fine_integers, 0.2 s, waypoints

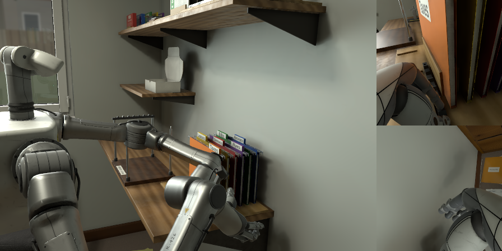R 539 -405 213, 86 49 -17, 23 -66 -71, 104, tips 9 -10 133, 25 112 135, 7 113 135, -11 113 131. L 686 -85 38, 46 -8 -88, -18 -98 0, 4, tips 16 -36 134, 17 -66 135, 7 -47 80, -11 -43 71. Base. Camera -26 -978 619, 53 82 -22, 84 -54 2
53890,-40490,21329,-19209,2842,-12803,10370,876,-997,13307,2490,11227,13491,653,11270,13534,-1138,11310,13134,68554,-8517,3834,29969,-2676,7423,449,1617,-3604,13408,1658,-6646,13547,712,-4700,7994,-1071,-4347,7121,0,0,0

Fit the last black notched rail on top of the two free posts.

53884,-40479,21341,-19213,2827,-12803,10370,877,-993,13308,2491,11221,13493,655,11266,13535,-1140,11305,13136,67892,-12356,3828,29942,-2695,7472,598,1615,-3432,13483,1646,-6655,13524,708,-4711,7997,-1071,-4328,7112,-1,-1,3
